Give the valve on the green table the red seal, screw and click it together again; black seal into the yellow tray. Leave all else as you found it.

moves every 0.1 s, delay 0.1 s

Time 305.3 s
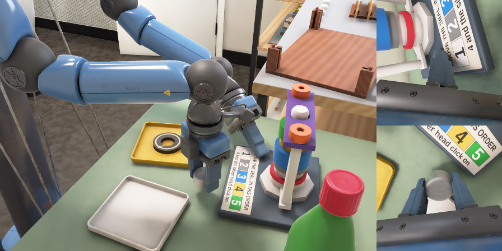C535 R506628384501600500563500422042e428571399 L541636412542555428473584547000e454571492

R510461464500484501500
R515460467500484501500
R519459470500484501500
R523459473500484501500
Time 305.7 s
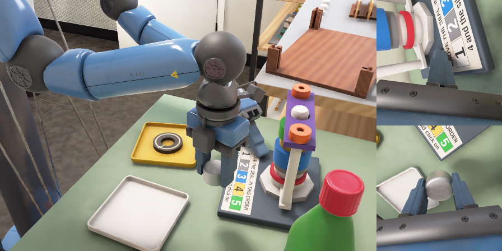C535 R512610370500600500580500440042e437566392 L541636412542555428472584547000e454571492

R527459477500485500500
R531459482500485500500
R535461488500484500500
R541465497499484500500
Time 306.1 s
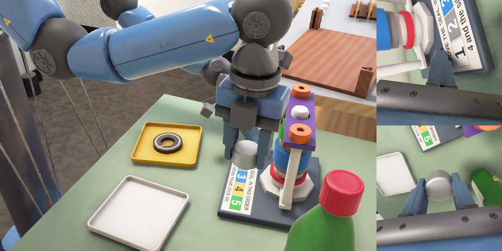C535 R523593362500600500591500458042e448558387 L541636412542555428472584547000e454571492

R544470507499484500500
R543478520500484500500
R539487531500484500500
R532500541500484499500
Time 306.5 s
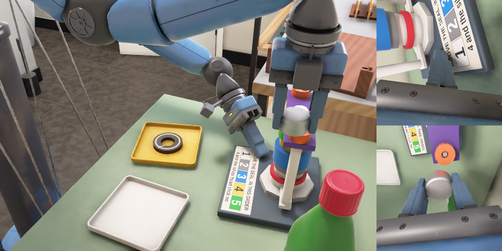C535 R541581368499600500598501482042e465543386 L541636412542555428472584547000e454571492

R524510546500485499500
R514515544500486500500
R508516538501488500500
R504511522501493500500
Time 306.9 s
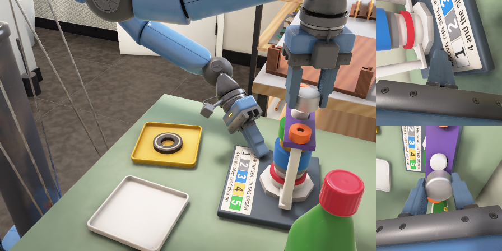C535 R549586389500600500600500507042e471538397 L541636412542555428473584547000e454571492

R502505506
hold
hold
hold
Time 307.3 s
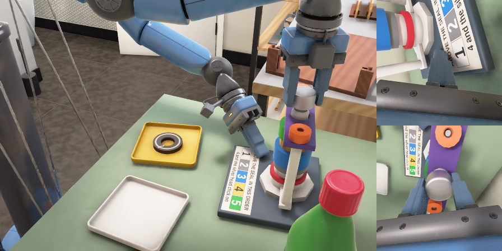C535 R549587391500600500600500509042e471538398 L541636412542555428472584547000e454571492

hold
R502505500
R502509500
R502511499500499500500
R502510499
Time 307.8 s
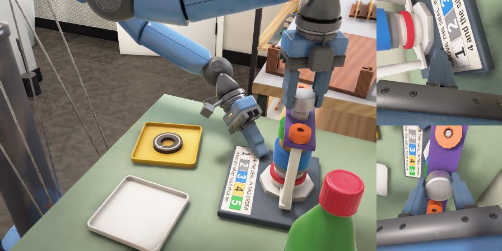C535 R549589391500600500600500509042e470538398 L541636412542555428472584547000e454571492

R502509499
R502509500
R502508500
R501507499
